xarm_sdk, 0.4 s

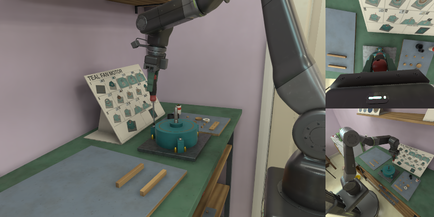R 594 -176 220, 18 1 -98, 13 -99 1, 33. Base. Camera 187 648 403, 39 -88 -28, -92 -40 -3
arm.set_servo_cartesian([594.0, -176.1, 220.2, 179.3, -10.6, 7.4])
arm.set_gripper_position(254)
base.move(0.0, 0.0, 0.0)

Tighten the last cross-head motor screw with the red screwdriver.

arm.set_servo_cartesian([592.7, -179.5, 217.4, 179.2, -10.5, -47.4])
arm.set_gripper_position(177)
base.move(-0.1, 0.0, 0.0)
